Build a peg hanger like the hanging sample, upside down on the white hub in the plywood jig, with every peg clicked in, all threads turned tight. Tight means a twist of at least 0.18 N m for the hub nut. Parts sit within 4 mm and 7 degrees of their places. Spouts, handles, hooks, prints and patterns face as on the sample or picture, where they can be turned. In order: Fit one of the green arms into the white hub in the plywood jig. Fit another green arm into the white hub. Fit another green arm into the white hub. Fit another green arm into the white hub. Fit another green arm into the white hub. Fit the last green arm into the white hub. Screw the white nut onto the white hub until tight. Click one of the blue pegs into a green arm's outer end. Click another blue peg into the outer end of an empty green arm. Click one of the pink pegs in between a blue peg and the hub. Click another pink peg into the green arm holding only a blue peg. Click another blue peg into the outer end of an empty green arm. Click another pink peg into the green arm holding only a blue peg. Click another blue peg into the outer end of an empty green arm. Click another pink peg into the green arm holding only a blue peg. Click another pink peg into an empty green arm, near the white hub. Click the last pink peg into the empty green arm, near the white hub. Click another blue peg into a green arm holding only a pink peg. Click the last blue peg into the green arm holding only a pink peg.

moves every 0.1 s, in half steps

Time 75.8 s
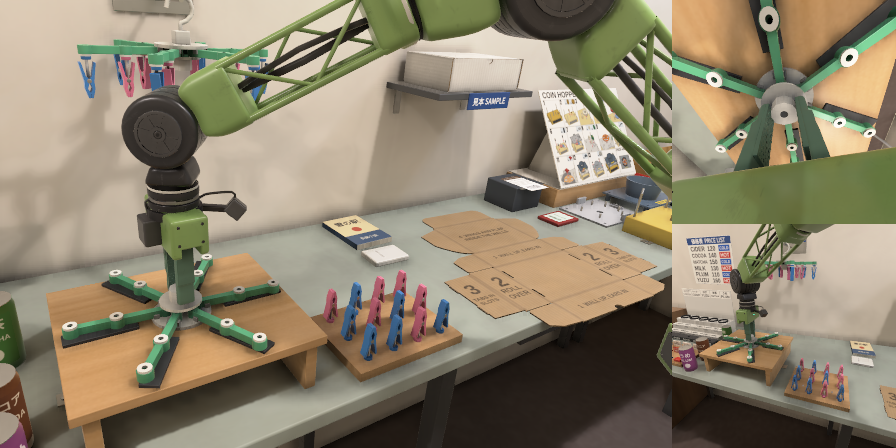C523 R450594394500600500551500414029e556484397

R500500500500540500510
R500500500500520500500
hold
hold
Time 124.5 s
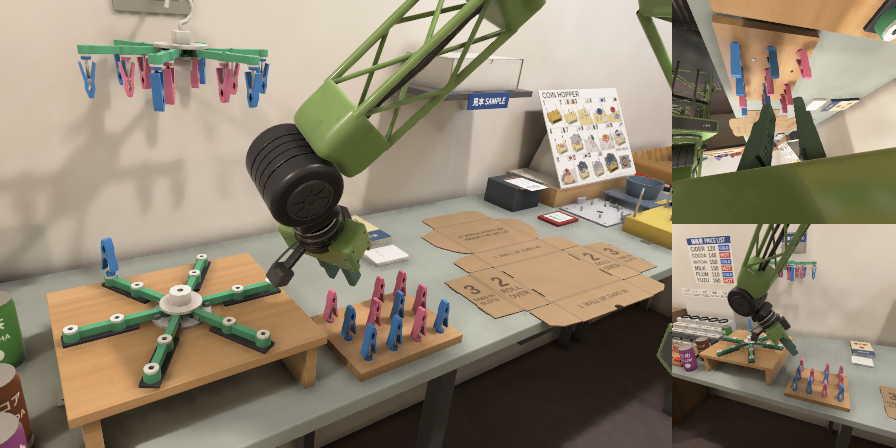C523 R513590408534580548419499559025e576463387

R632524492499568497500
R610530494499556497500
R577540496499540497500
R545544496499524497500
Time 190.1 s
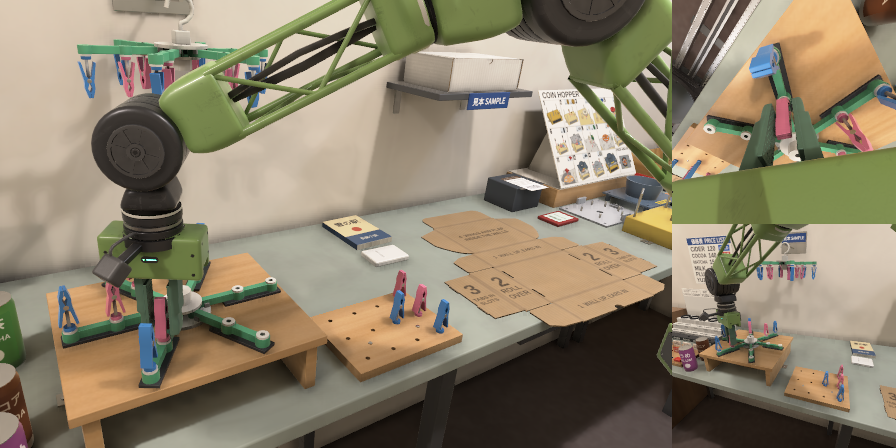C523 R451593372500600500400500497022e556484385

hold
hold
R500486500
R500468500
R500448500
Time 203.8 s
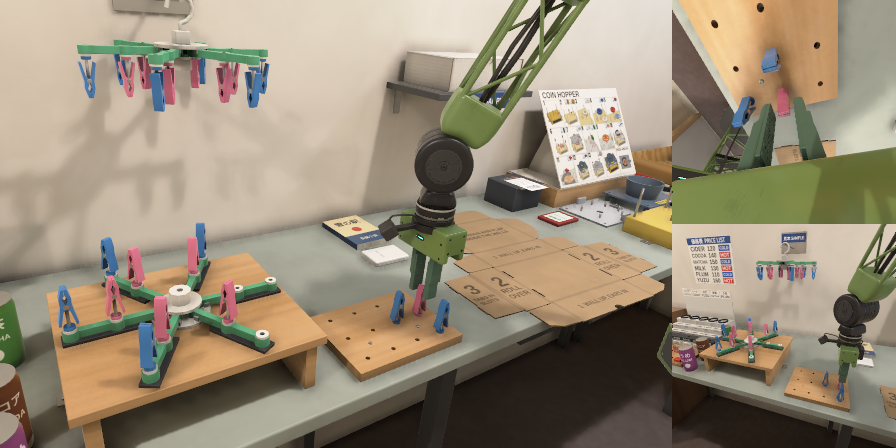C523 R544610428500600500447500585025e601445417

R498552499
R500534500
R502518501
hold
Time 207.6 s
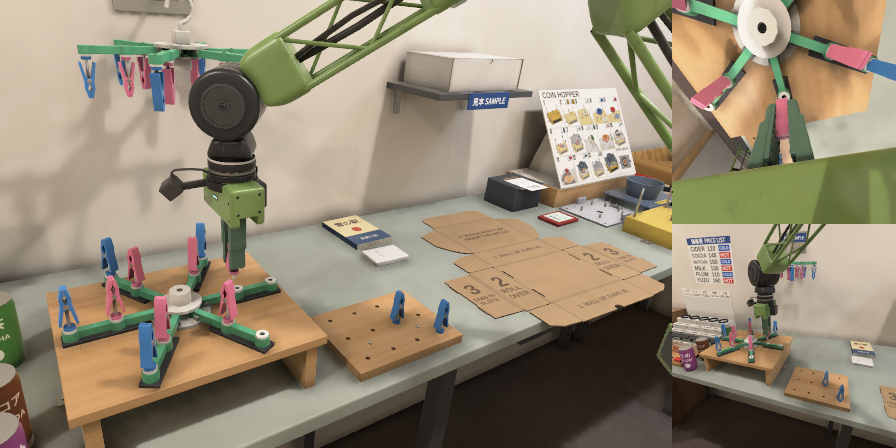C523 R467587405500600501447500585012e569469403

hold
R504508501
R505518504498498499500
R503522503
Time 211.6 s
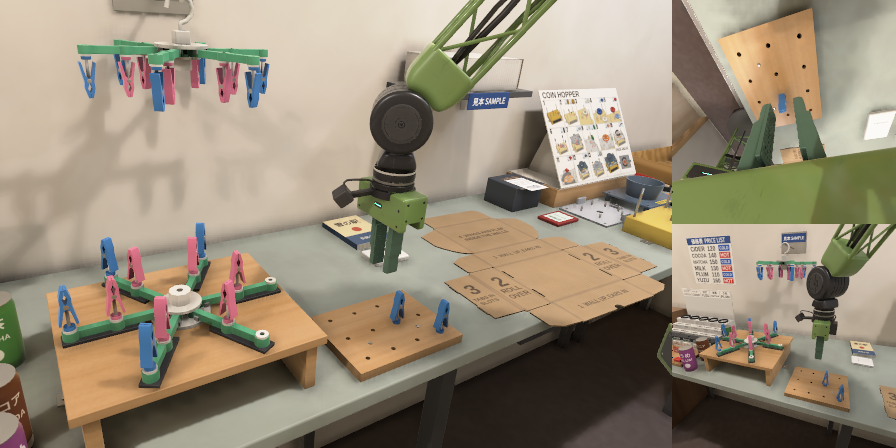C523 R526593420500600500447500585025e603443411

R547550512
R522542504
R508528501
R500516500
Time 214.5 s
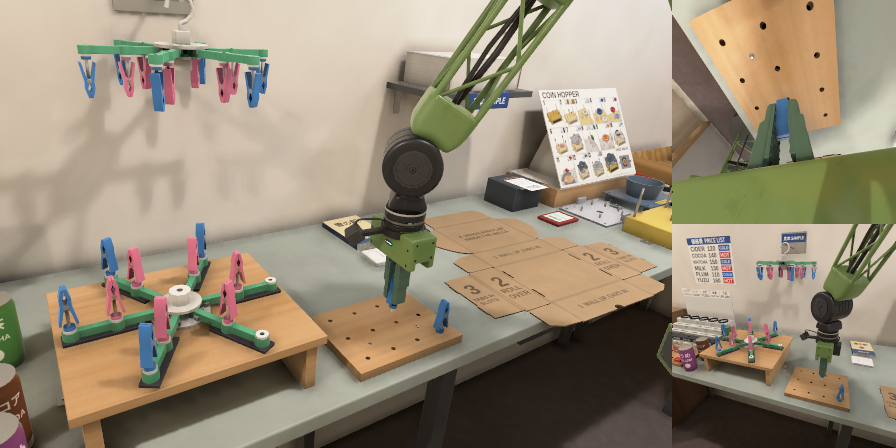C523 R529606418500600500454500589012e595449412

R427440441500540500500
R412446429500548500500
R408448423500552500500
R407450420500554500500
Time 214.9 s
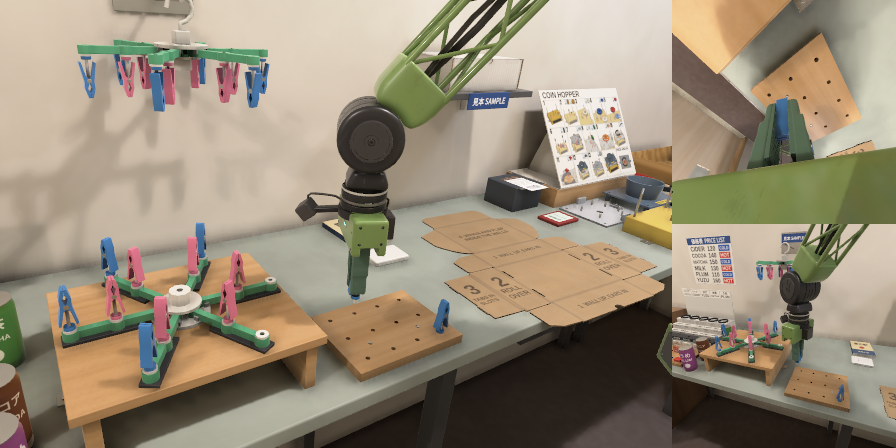C523 R510594403501600500489500599012e593449403

R404450421499554502500
R404452421499554502500
R406456422499552502500
R417466428499548502500
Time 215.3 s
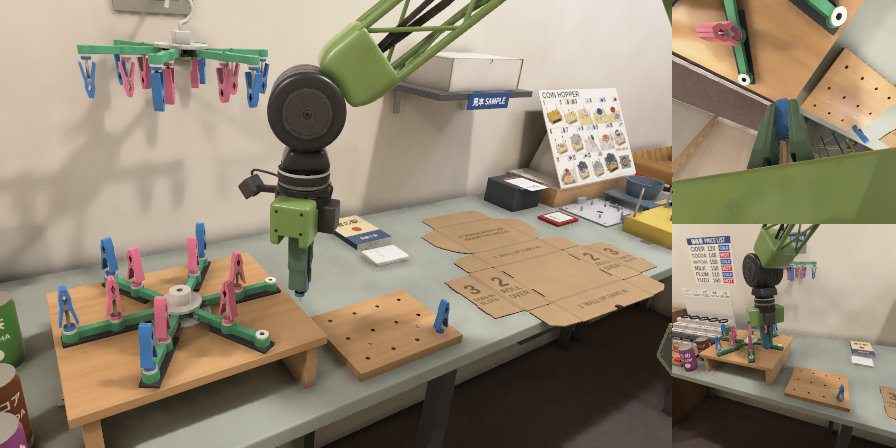C523 R490583386500600500528500596012e586454394

R429478440499540502500
R447500460500528500500
R469518475500518500500
R485526488
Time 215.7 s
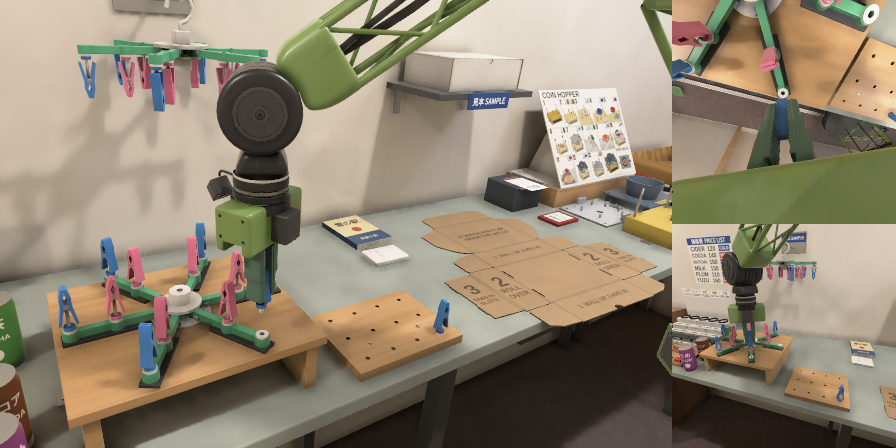C523 R480584378500600500546499589012e579461389

R497526497
hold
hold
R500500500
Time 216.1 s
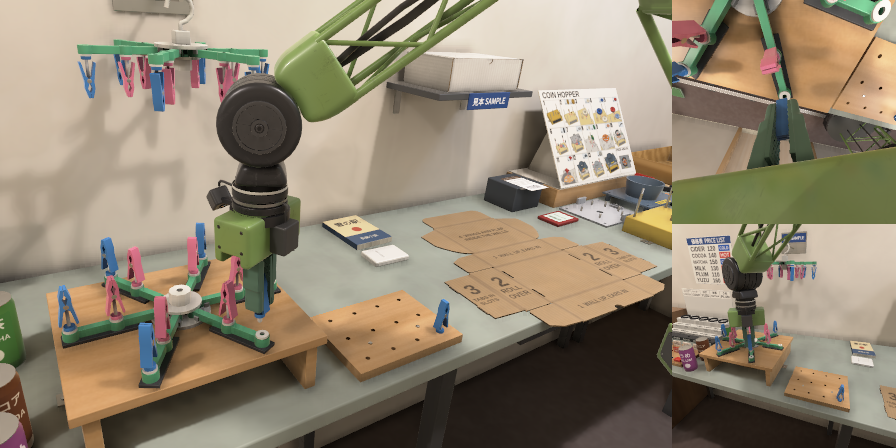C523 R480587378500600500546500589012e577462388

R500502500
hold
hold
hold
hold
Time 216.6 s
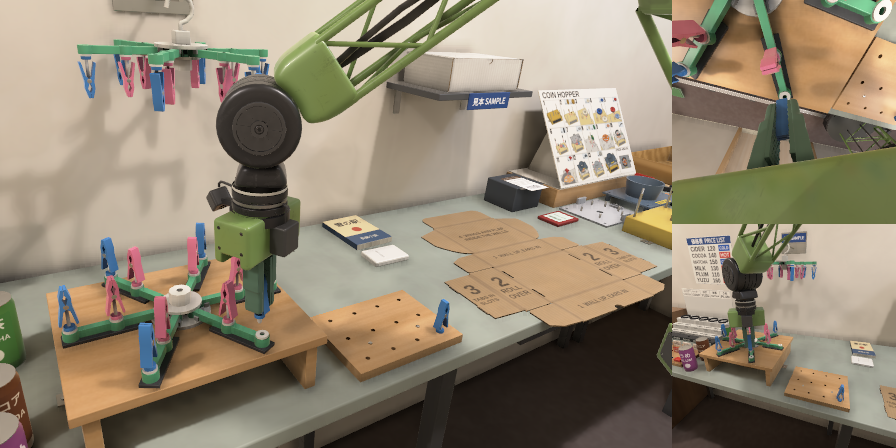C523 R480587378500600500546500589012e577462388

R503508499
R505518498
R504522500
R502520501
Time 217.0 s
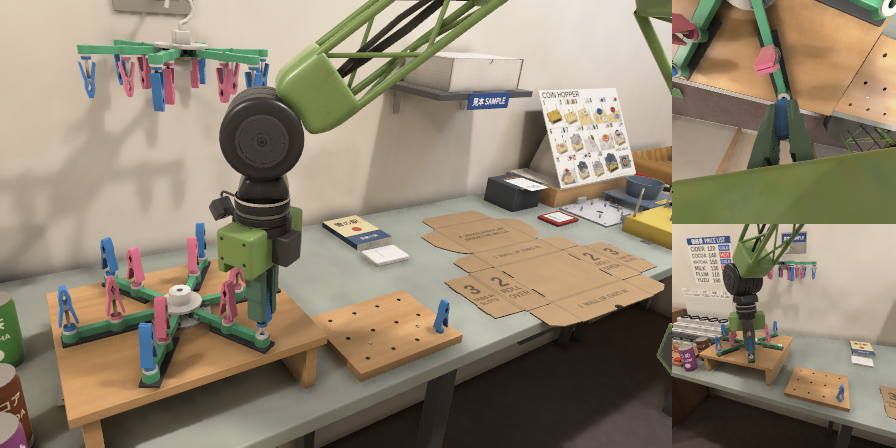C523 R481591378500600500546500589012e576463388

R500520500
R500522500
R500526500
R500528500
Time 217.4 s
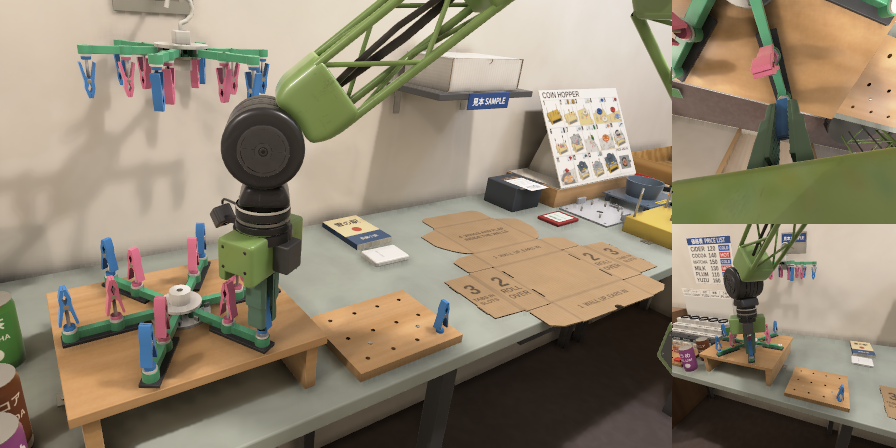C523 R481593378500600500546500589012e575464388

R500528500
R500518500
R500510500
R500500500
R500498500
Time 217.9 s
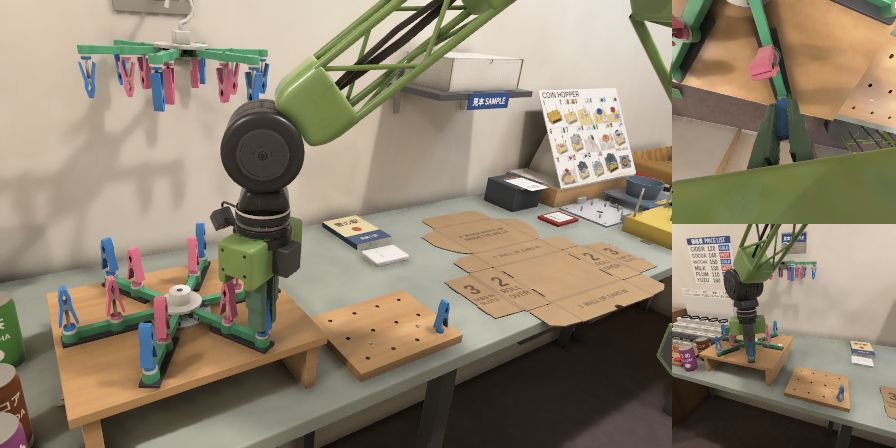C523 R481594377500600500546500589012e575464388

hold
hold
R500498500500500500510
hold
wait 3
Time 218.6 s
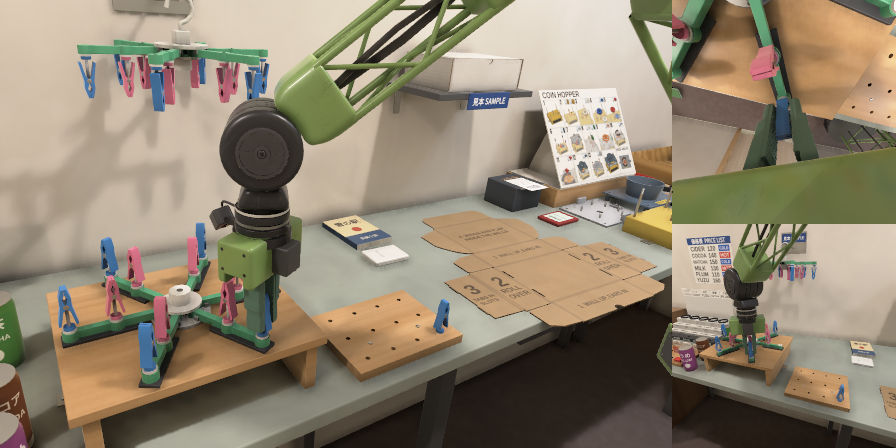C523 R481593377500600500546500589022e575464388

hold
hold
hold
R500486500
R499468502
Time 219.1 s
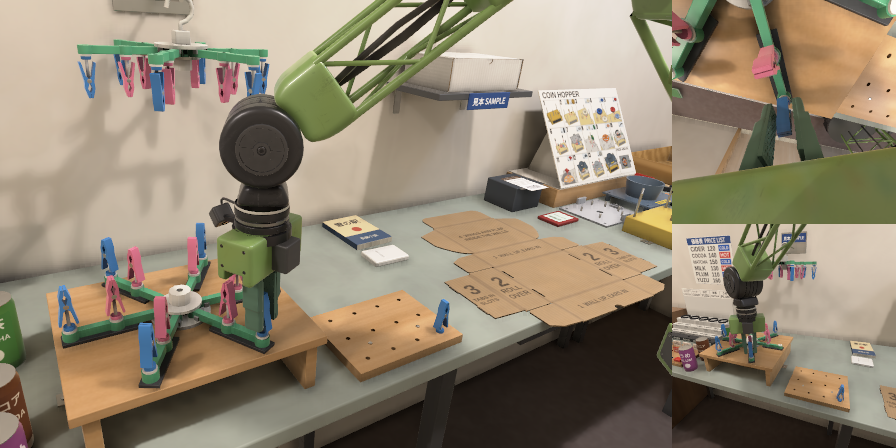C523 R481591377500600500546500589022e575464388

R500446500
R502436501
R515436506500494500500
R532452517500486500500
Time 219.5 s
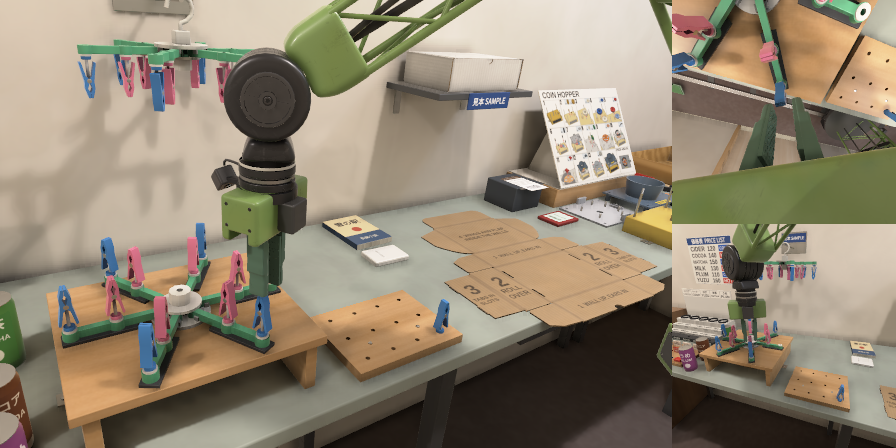C523 R483579379500600500543500590022e581459389

R562476533500472500500
R588500550500462500503
R607516562500454500503
R616526565500452500500
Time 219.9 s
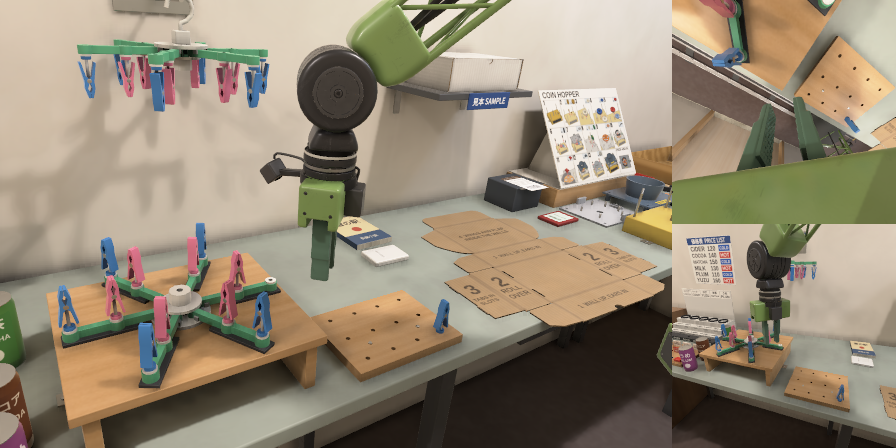C523 R502579390499600500515500599025e594449394

R620532567500450500500
R620534567501450498500
R617536568501450498500
R617536568501450498500
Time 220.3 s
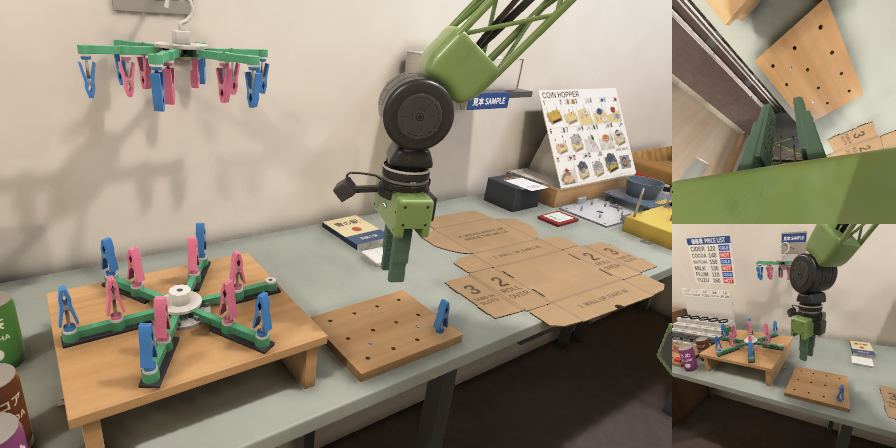C523 R528587404499600500478500598025e607441402

R614540565501452498500
R608544560501454498500
R582550548501464498500
R554552532500476500500
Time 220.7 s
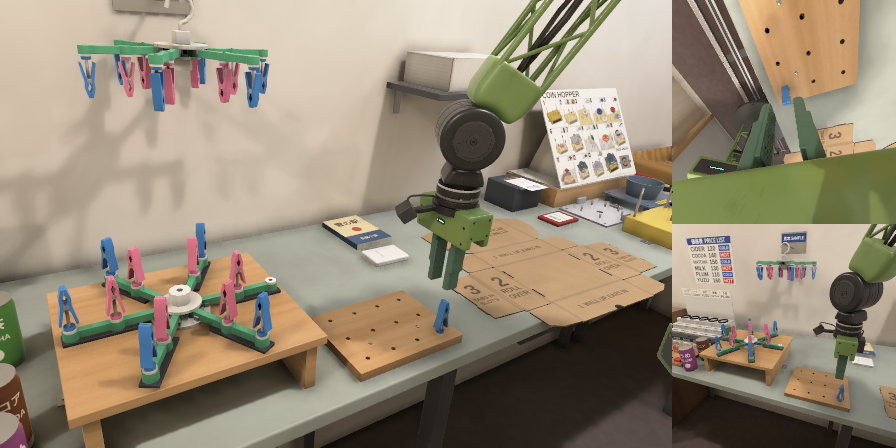C523 R549597415500600500450500587025e613437408

R525546514
R509532506
R502516501501500498500
hold
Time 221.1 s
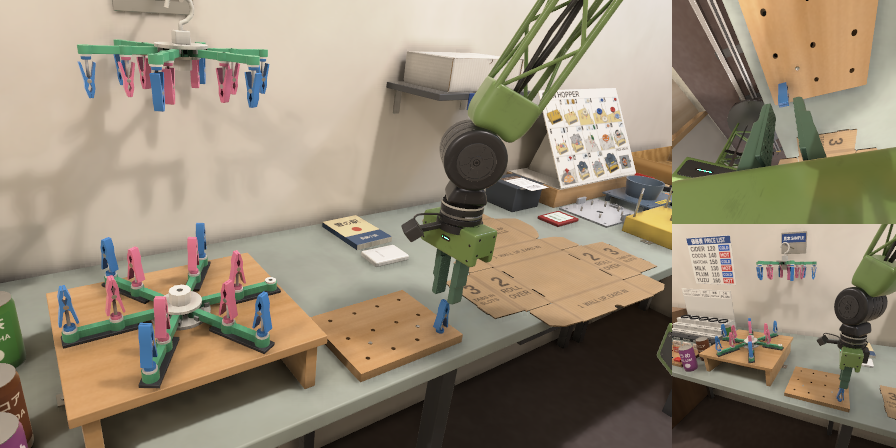C523 R551603417500600500447500585025e609440410

R500500500
hold
R498504499
R500512500
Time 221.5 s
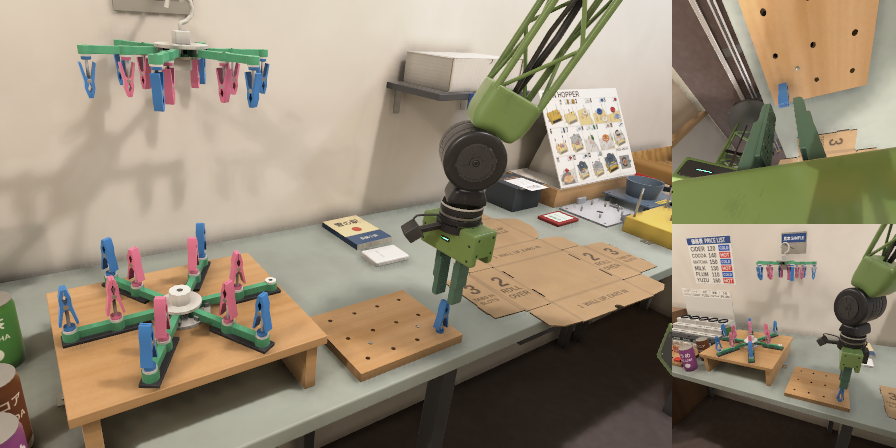C523 R551603416500600500448500585025e609440410

R500526500
R500546500
R500558500
R500552500
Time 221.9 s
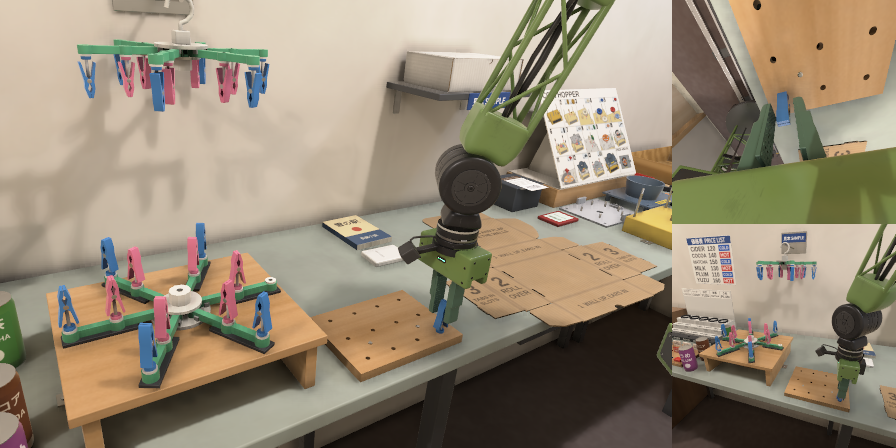C523 R551613417501600500448501585025e601445411

R500534500
R500518500
hold
hold
R500500500500500500475
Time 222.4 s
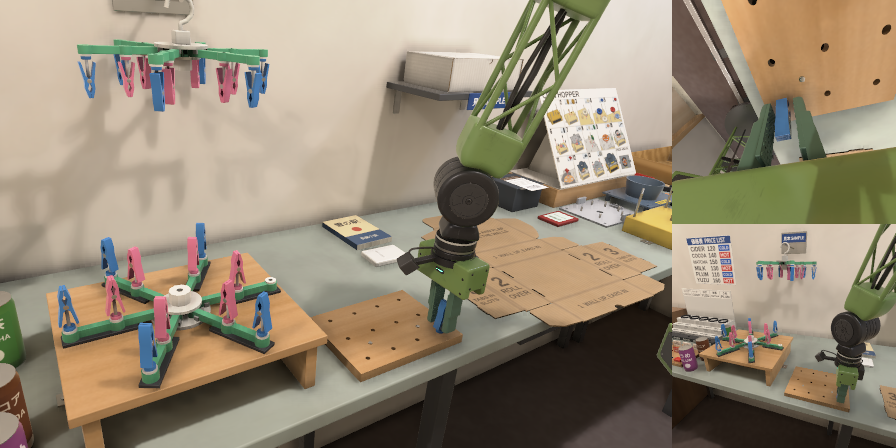C523 R551617416500600500448500585025e596447412

R500500500
hold
hold
hold
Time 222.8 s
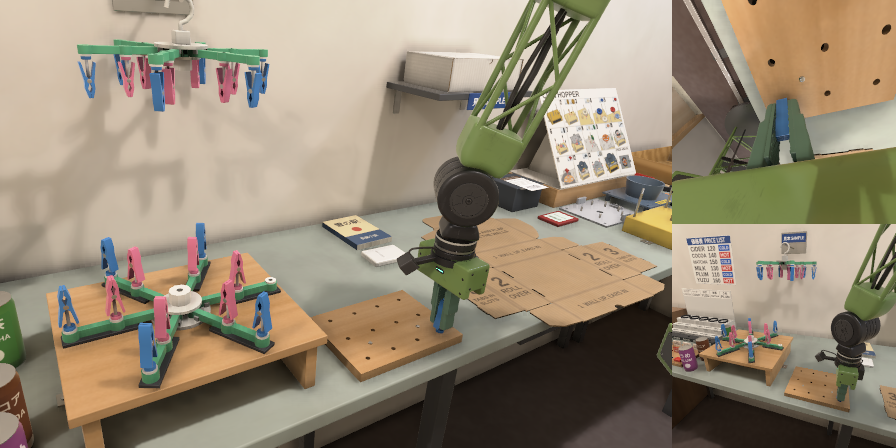C523 R551617417500600500448500585012e596447411

hold
hold
hold
R500486500
R497470501
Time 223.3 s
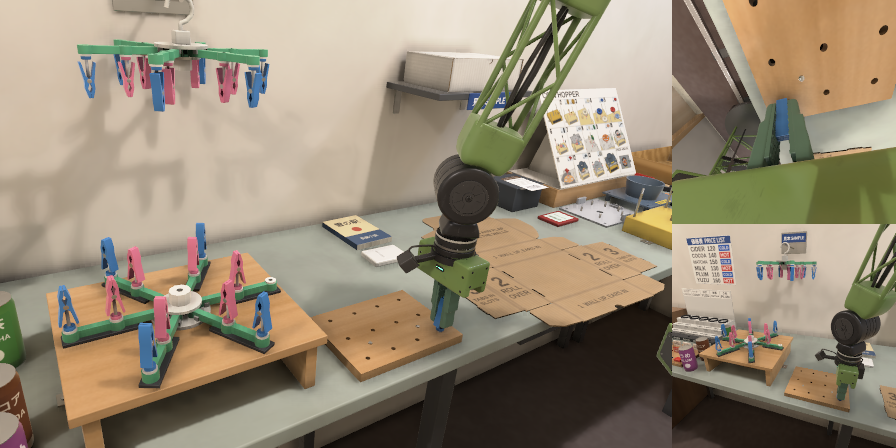C523 R551615416500600500448500585012e597447411

R483452500
R462442498
R431438494
R402440493
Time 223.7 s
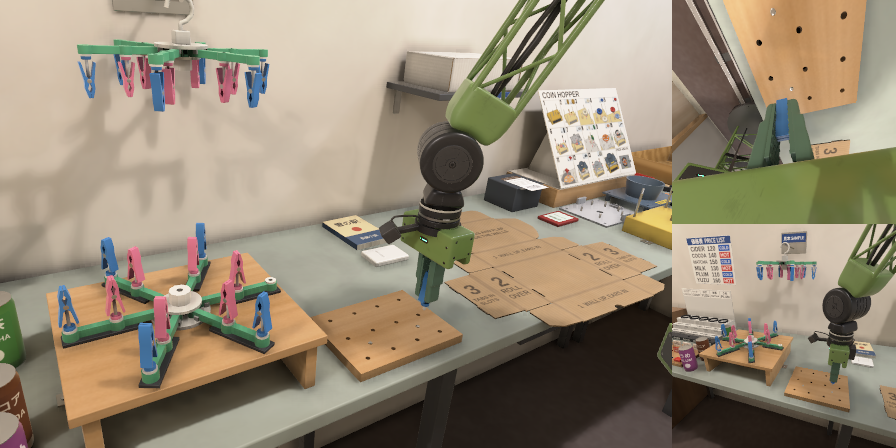C523 R540602416500600500448500585012e604443410

R381446491500498500500
R374450491
R373450490
R372452492
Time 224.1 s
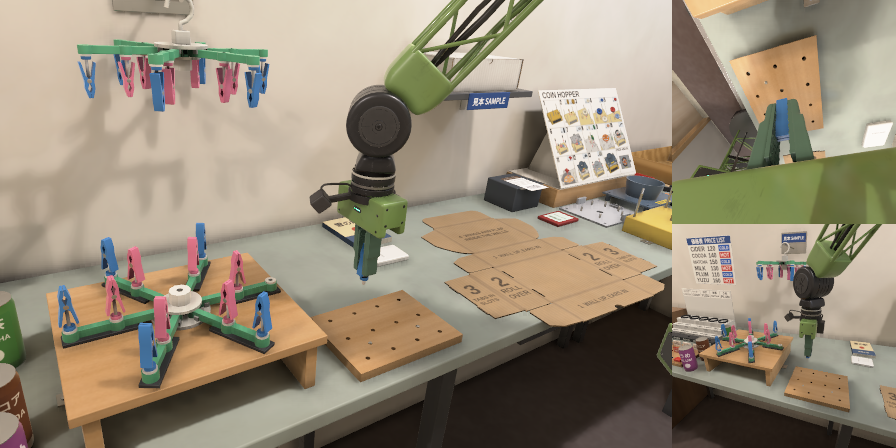C523 R513591414501600500447501585012e597447408

R372454492
R374458493
R383466492501498503500
R400478493
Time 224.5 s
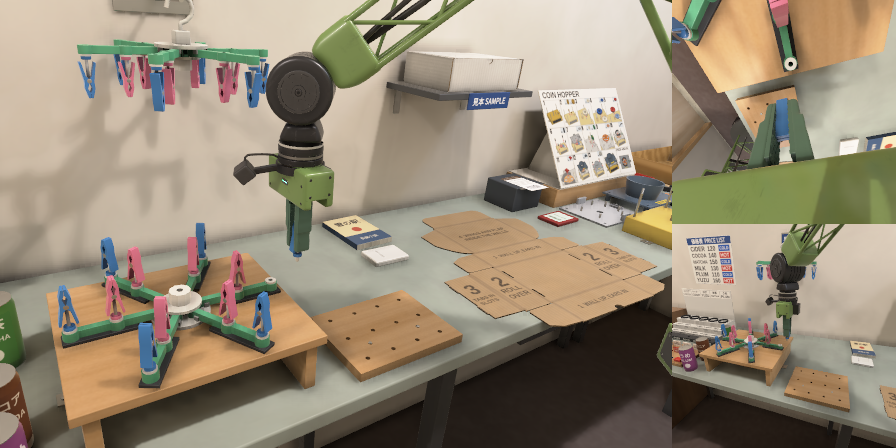C523 R487582413501600500446500584012e585455407

R428500493
R456518498
R478528500
R494526500
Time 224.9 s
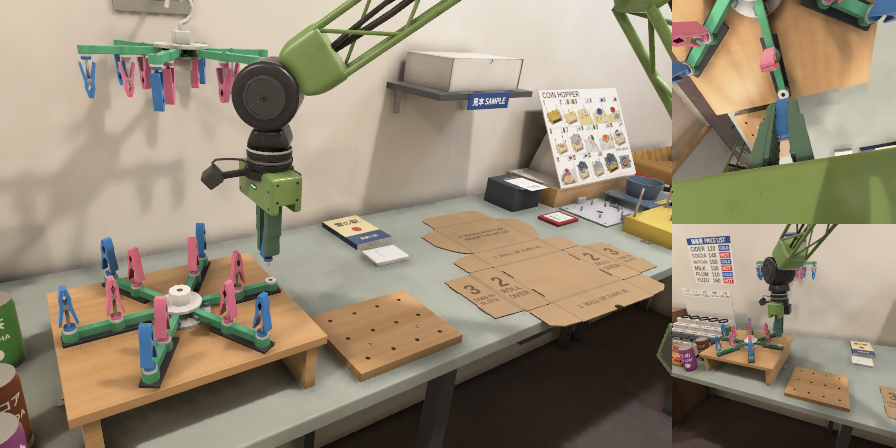C523 R479586412500600500446500584012e577462407

R500516500
hold
R502500501
hold
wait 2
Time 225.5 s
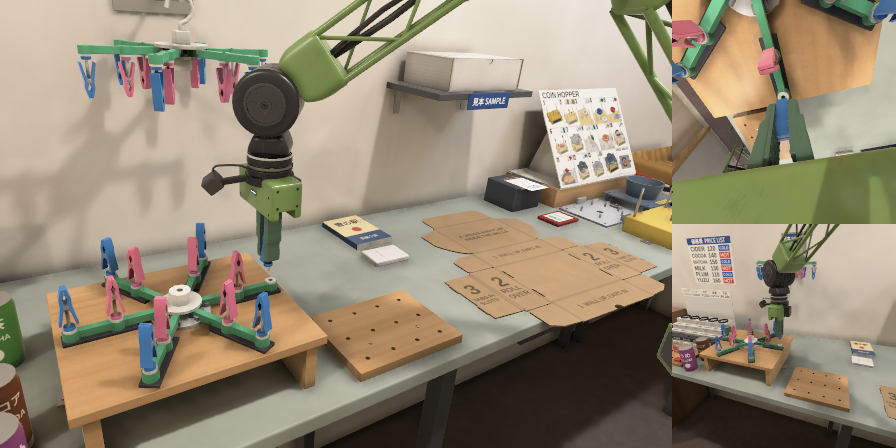C523 R479587412500600500446500584012e576462407

R504510501
R506518500498502499500
R504522500
R500520500
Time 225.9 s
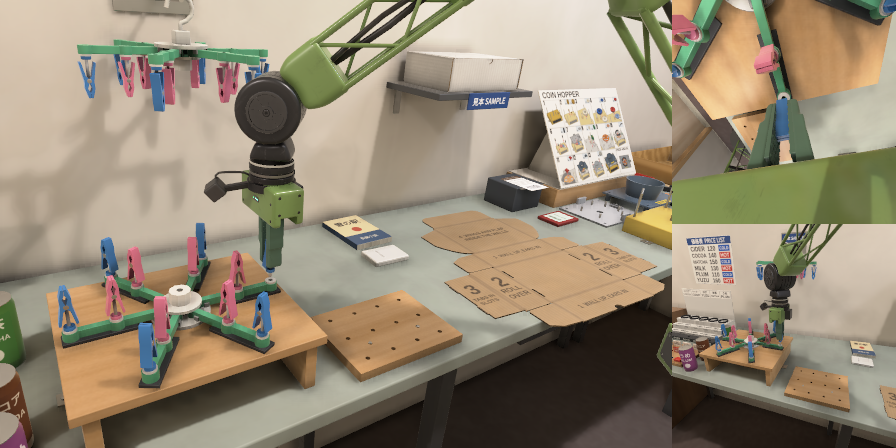C523 R480590412500600499447501585012e576463407

R500520500
R500522500
R500526500
R500528500
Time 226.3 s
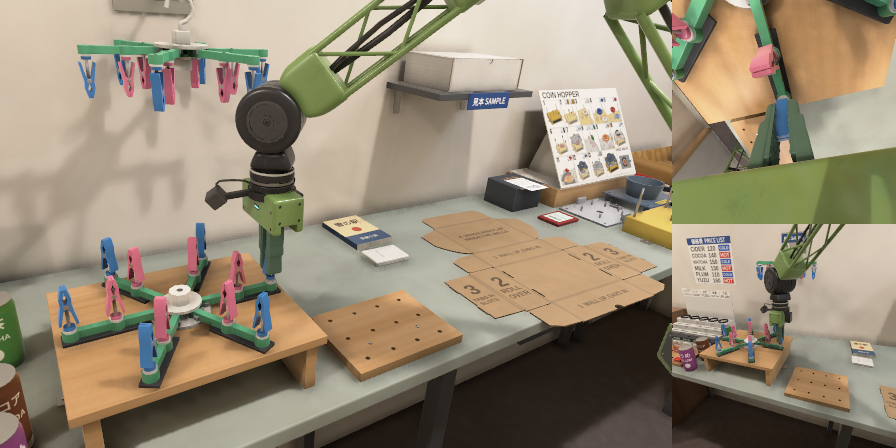C523 R480593412500600499447500585012e574464407

R500526500
hold
R500508500
R500500500
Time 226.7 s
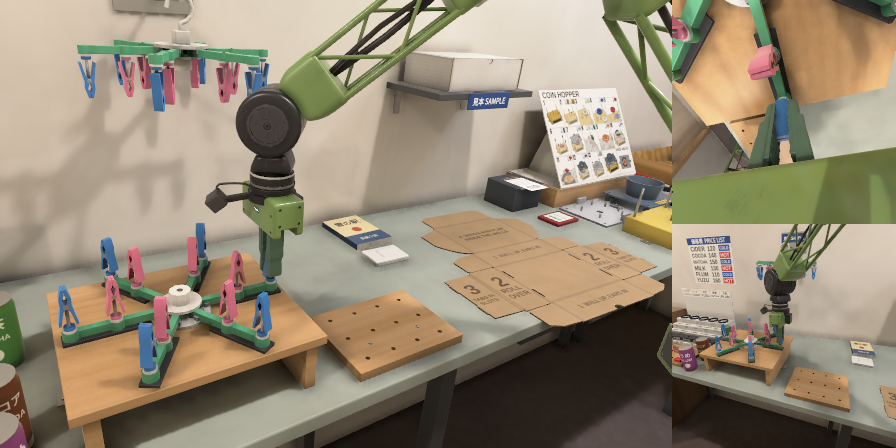C523 R480594412500600500447500585012e574464407

R500498500500500500500
hold
R500498500
hold
R500498500500500500510
hold
